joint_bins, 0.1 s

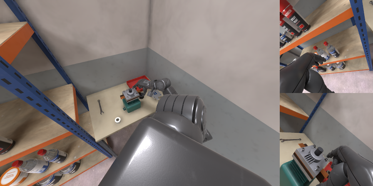R joints -29 22 49 124 59 -59 -21, 300 -485 202, 36 -2 -93, 93 -7 36, 57, tips 15 -1 124, 15 97 126, 6 44 74, -10 40 66, -21 39 60. L joints -10 6 -3 136 5 -88 3, 329 198 143, 0 0 -100, -100 8 0, 96, tips 15 12 123, 21 -106 124, 4 -106 125, -13 -107 122, -28 -104 102. Torso joints 383. Base. Head -58 47. Camera 30 -69 714, 36 -57 -74, -85 -53 0

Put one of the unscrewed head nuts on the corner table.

133 126 125 133 110 120 145 116 128 131 124 128 128 128 128 128 128 128 128 128 128 128 128 128 128 128 128 128 128 128 255 128 128 128 128 128 128 128 128 128 128 128 128 128 128 128 128 128 128 128 128 128
